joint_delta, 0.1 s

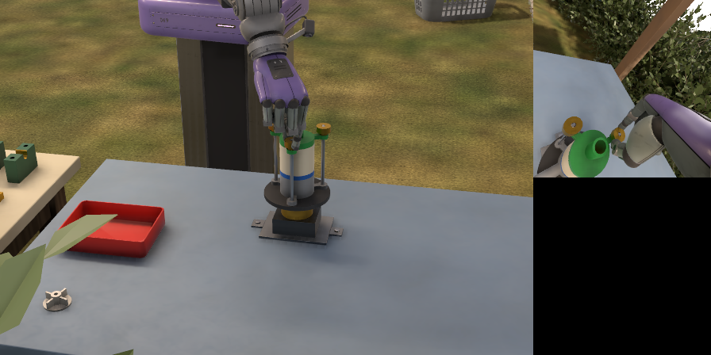R joints -34 90 98 5 -53 -8, 604 409 1000, 0 0 -100, 76 65 0, 3, tips 15 32 121, 15 65 123, 6 35 83, -8 30 75, -17 31 66. Torso joints 702. Base. Camera 1735 777 1561, -83 -30 -47, -33 94 -2

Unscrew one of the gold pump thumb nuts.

R544500525699420144498t505529486i505470490m501499496r500499496l501500496 B500500500
